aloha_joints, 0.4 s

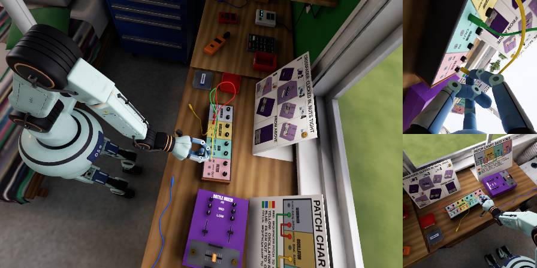R joints 3 24 129 -8 -47 4, 581 -1 1004, 91 6 -42, 42 3 91, 13, tips 0 27 101, 7 3 146, -7 4 146. Torso joints 280. Base. Camera 555 -274 1759, -1 43 -90, 98 17 6
[0.045, 0.425, 2.253, -0.146, -0.813, 0.062, 0.09, 0.000, 0.027, 0.101, 0.007, 0.003, 0.146, -0.007, 0.004, 0.146, 0.280, 0.000, 0.000, 0.000]

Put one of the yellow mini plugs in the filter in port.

[0.046, 0.426, 2.250, -0.148, -0.801, 0.089, 0.00, 0.000, 0.027, 0.101, -0.002, 0.001, 0.141, 0.002, 0.003, 0.142, 0.280, 0.000, 0.000, 0.000]
